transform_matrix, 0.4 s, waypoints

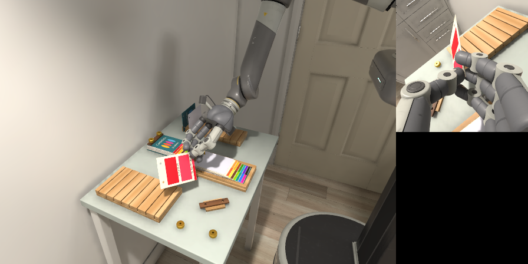R 624 279 125, 36 77 -52, 70 -59 -39, 0, tips 0 -7 174, 30 -2 173, 0 12 178, -30 -2 173. Base. Camera 369 869 599, 32 -79 -53, -93 -37 -1
matrix: 0.615 0.702 0.360 0.624 0.225 -0.594 0.772 0.279 0.756 -0.394 -0.523 0.125; gripper: 0.000; thumb: 0.000 -0.007 0.174; index: 0.030 -0.002 0.173; middle: 0.000 0.012 0.178; ring: -0.030 -0.002 0.173
base: 0.000 0.000 0.000

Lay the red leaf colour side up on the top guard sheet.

matrix: 0.807 0.400 0.435 0.588 -0.118 -0.613 0.782 0.240 0.579 -0.682 -0.447 0.111; thumb: 0.000 0.007 0.167; index: 0.030 -0.001 0.173; middle: 0.000 -0.006 0.171; ring: -0.030 -0.001 0.173
